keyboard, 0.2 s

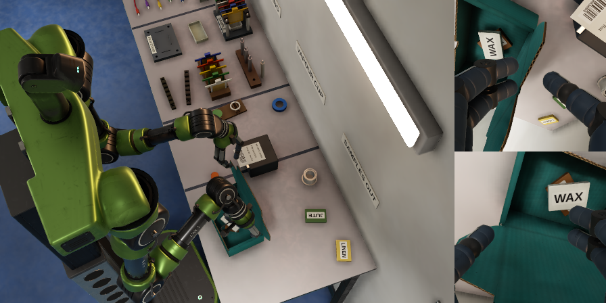R -33 1678 608, 1 100 10, -76 -5 65, 68, tips 0 -42 145, 12 43 147, -12 42 147. L -67 1636 832, 13 95 -28, 72 10 69, 22, tips 0 21 145, 12 -19 146, -12 -19 147. Base. Camera 2707, -4 88 47, 100 5 0

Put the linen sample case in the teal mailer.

R> d38 r22 s24 q3 j1 x5 L> x1
